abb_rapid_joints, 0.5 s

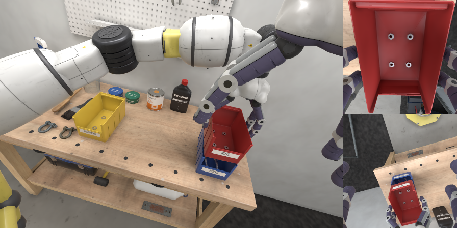R joints 140 21 -101 82 -45 105 128, 571 -120 1356, 0 0 -100, -40 92 0, 202, tips 29 -117 235, 29 116 235, -29 116 235, -29 -116 235. L joints 109 4 -92 49 -75 102 -1, 842 43 1111, -1 0 -100, 67 -74 0, 163, tips 29 95 235, 29 -94 235, -29 -94 235, -29 94 235. Torso joints 558. Camera 285 -151 1532, 57 54 -62, 77 -62 16
T_ROB_R: MoveAbsJ [140.2,21.1,-100.6,81.5,-44.7,104.9,128.4], vmax, fine, tool0;
T_ROB_R: g_MoveTo 201.7;
T_ROB_R: Set_thumb [29.5,-116.6,234.6];
T_ROB_R: Set_index [29.5,116.4,234.7];
T_ROB_R: Set_middle [-29.5,116.4,234.7];
T_ROB_R: Set_ring [-29.5,-116.4,234.7];
T_ROB_L: MoveAbsJ [109.2,3.9,-91.8,49.3,-74.6,102.1,-1.3], vmax, fine, tool0;
T_ROB_L: g_MoveTo 163.0;
T_ROB_L: Set_thumb [29.5,94.7,235.2];
T_ROB_L: Set_index [29.5,-93.9,235.0];
T_ROB_L: Set_middle [-29.5,-94.0,234.9];
T_ROB_L: Set_ring [-29.5,94.4,234.7];
Set_torso [558.0];

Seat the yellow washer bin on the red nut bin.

T_ROB_R: MoveAbsJ [140.2,20.8,-100.6,81.4,-44.7,104.9,128.5], vmax, fine, tool0;
T_ROB_R: Set_index [29.5,116.3,234.7];
T_ROB_R: Set_middle [-29.5,116.3,234.7];
T_ROB_R: Set_ring [-29.5,-116.3,234.7];
T_ROB_L: MoveAbsJ [112.8,5.1,-90.3,48.8,-73.3,106.1,-2.0], vmax, fine, tool0;
T_ROB_L: g_MoveTo 163.4;
T_ROB_L: Set_thumb [29.5,94.6,235.2];
T_ROB_L: Set_index [29.5,-95.2,234.8];
T_ROB_L: Set_middle [-29.5,-94.2,234.9];
T_ROB_L: Set_ring [-29.5,94.0,234.8];
